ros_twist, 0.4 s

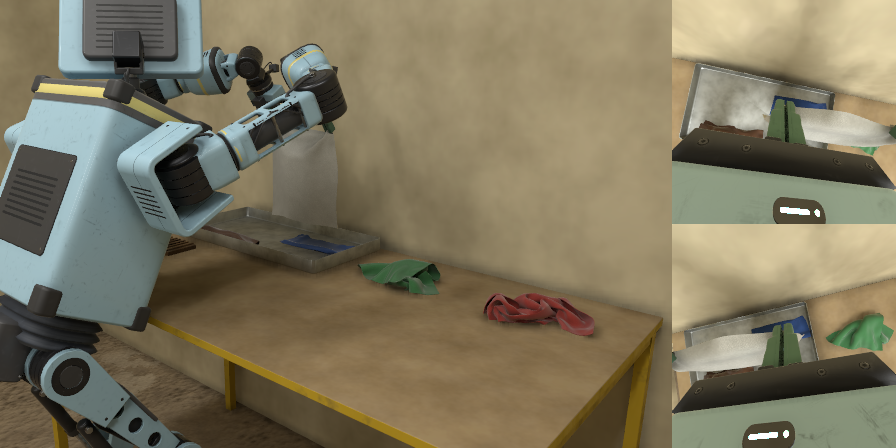R 655 -100 1173, 58 -1 -82, -1 -100 0, 3. L 657 87 1174, 57 -2 -82, -2 -100 1, 2. Base. Camera -670 -1261 1366, 73 63 -26, 65 -76 1

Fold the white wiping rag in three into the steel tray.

right_twist: {linear: {x: 0.000, y: 0.000, z: 0.000}, angular: {x: 0.00, y: 0.00, z: 0.00}}
right_gripper: {position: 0.005}
left_twist: {linear: {x: 0.000, y: 0.000, z: 0.000}, angular: {x: 0.00, y: 0.00, z: 0.00}}
left_gripper: {position: 0.000}
cmd_vel: {linear: {x: 0.004, y: 0.127}, angular: {z: -0.004}}
